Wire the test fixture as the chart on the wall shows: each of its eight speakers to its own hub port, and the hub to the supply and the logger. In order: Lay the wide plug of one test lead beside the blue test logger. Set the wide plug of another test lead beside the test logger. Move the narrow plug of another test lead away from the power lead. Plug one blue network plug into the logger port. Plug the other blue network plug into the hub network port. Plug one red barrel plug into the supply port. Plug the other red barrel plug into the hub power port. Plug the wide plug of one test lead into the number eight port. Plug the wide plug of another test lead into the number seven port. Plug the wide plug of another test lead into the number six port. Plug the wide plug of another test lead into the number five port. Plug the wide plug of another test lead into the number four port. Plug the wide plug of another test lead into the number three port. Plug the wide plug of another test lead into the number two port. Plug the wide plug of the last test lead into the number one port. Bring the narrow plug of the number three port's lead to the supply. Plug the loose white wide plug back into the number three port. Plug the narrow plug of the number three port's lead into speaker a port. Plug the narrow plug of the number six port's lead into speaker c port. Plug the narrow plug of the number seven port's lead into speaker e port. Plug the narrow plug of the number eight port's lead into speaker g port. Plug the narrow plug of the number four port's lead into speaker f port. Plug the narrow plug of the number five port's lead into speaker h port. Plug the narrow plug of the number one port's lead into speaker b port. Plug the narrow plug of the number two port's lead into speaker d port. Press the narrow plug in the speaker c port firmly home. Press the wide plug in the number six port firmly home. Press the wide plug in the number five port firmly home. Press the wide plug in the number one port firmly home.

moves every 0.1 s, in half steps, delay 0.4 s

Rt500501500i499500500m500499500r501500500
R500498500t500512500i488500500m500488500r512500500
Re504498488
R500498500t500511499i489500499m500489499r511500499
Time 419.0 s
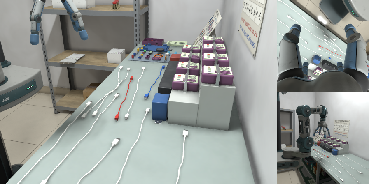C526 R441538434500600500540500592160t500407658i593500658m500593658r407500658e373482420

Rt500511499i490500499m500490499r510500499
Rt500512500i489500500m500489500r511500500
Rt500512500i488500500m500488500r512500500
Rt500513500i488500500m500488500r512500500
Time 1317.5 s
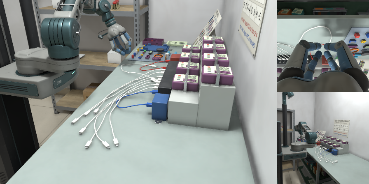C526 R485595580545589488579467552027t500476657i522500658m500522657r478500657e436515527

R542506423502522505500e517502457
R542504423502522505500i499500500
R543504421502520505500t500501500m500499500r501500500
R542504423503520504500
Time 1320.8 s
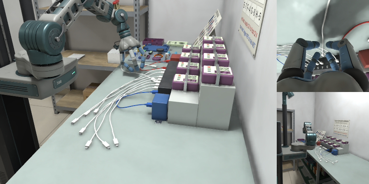C526 R498607544532591473595470513034t500473657i526500658m500526657r474500657e442517511

R500520500
R500516500
R500512500t500500501
Ri502500501
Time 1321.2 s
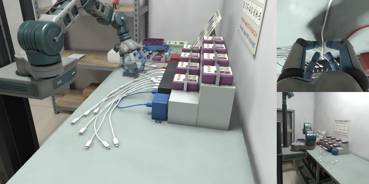C526 R498612544533591473594470513034t500473657i526500658m500526657r474500657e442521512

Rt500498502i503500501
Rt500496502i504500502
Ri505500502
Rt500502502i499500502m500496501r505500500
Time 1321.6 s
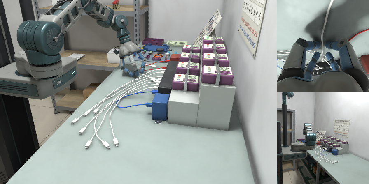C526 R498614544532591473595470513031t500477656i523500656m500526657r474500657e442522512

Rt500502501i498500501m500496500
Rt500503501i497500501m500495500r505500500
Rt500504501i497500501m500495500r505500500
Rt500503501i497500501m500495500r505500500
Rt500503501i497500501m500495500r505500500
Rt500504501i497500501m500495500r505500500
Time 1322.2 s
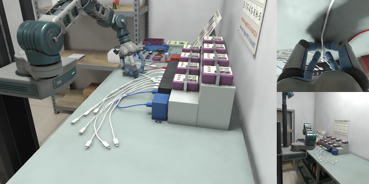C526 R498614544532591474595470513023t500481657i520500656m500523657r478500658e442522512

Rt500504501i497500501m500495500r505500500
Rt500504500i497500501m500495500r505500500
Rt500505500i496500501m500494500r506500500
Rt500506499i495500500m500493499r507500499
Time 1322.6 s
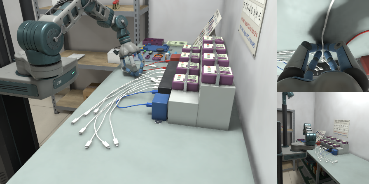C526 R498614544532591473595470513010t500487657i514500657m500517658r484500658e442522512

Rt500502500i499500500m500492499r508500499
Rt500501499m500491498r509500498
Rm500495498r510500498
Rt500504498i497500498m500493496r508500496
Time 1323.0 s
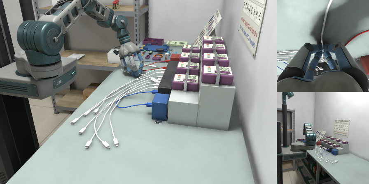C526 R498614544533591474594470513006t500490659i512500658m500514659r486500659e442522512

Rt500510495i488500494m500484491r516500491
Rt500515492i480500489m500476486r524500485
Rt500518490i476500485m500472482r529500481
hold
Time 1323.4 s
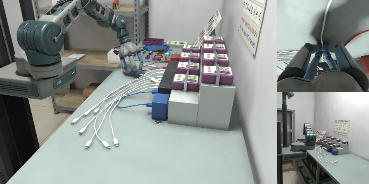C526 R498614544533591473594470513005t500489658i512500658m500513660r488500661e442522512

Ri477500486
hold
hold
hold
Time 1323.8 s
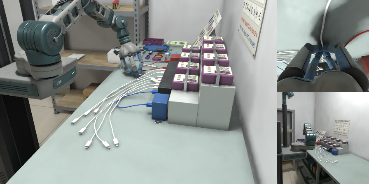C526 R498614544532591473594470513000t500491658i510500657m500511659r489500660e442522512

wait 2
R501500498
R501494498
R501484498501500503500
R501474498503500504500t500514492i480500489m500477486r524500485
R501466498505500507500t500510495i487500493m500484491r518500490
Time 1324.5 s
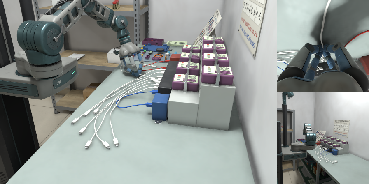C526 R498614544532591473594470513000t500491658i510500657m500511659r489500660e442522512

R501458498510502512500t500508496i489500495m500486493r515500492
R501456498512506515500
R496460500512510515500t500510495i487500493m500484491r517500490
R489472503510518512500t500511494i485500492m500482490r519500489
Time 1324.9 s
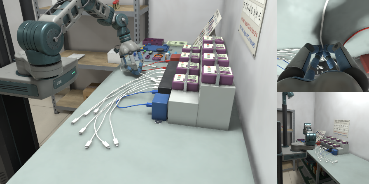C526 R498611544531591474595471513000t500491658i511500657m500511659r489500660e443520511

R484482505506526505500t500510495i487500493m500484491r517500490
R481490506504532502500t500509495i489500494m500486492r516500491e497510505
R478494507502536501500
R478498504501536503500t500510495i487500493m500484492r517500491
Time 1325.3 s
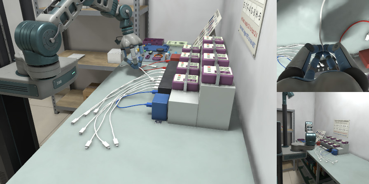C526 R497602544520596481598480505001t500491658i511500658m500511659r489500660e444514505

R477500506499536502500t500511494i485500492m500482490r519500489
R474502502498536499500t500513493i483500490m500480488r521500487
R472506502498536499500t500514492i481500489m500478487r524500486
R470512498496536500500t500515491i479500487m500476485r526500484
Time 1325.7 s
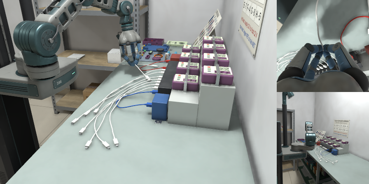C526 R493600545515597480597482484001t500491658i511500658m500511659r489500660e444516506

R470518498494534499500t500517490i477500485m500474483r528500482
R467520499492534498500
R466520496492534498500i477500486
R471518496493534501500
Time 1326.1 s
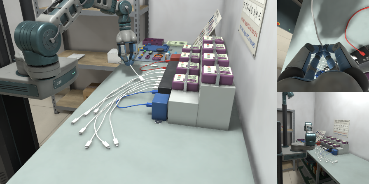C526 R487601546508597475588482456001t500491658i511500657m500511659r489500660e443519509

R473518495493530501500
R479514496496522500500
R485508499497514501500
R494504499497508501500t500512494i484500491m500480489r521500488
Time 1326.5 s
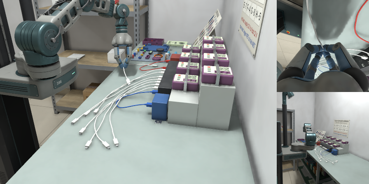C526 R480605545502595469574478437000t500491658i510500657m500510659r489500660e442523512

R500502500t500508496i489500495m500486493r515500492
R500500500500500500500
hold
hold
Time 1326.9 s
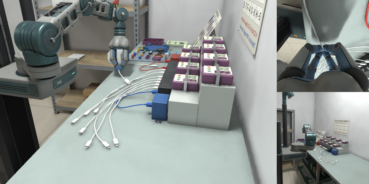C526 R476607544496594466564476427000t500491658i511500657m500510659r489500660e441526513

hold
hold
hold
hold
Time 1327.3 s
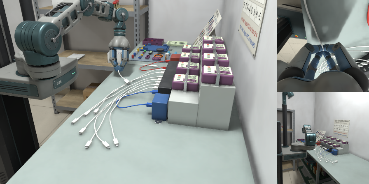C526 R476607544496594466563476427001t500491658i511500658m500511659r489500660e441526513

hold
hold
R500494500503500499500
R497488501
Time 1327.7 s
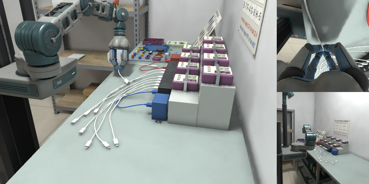C526 R476607544496594466564476427001t500491658i511500658m500511659r489500660e441526513

R495478502507500499500
R494470504509500500500
R492462503510500498500
R494460504512500499500
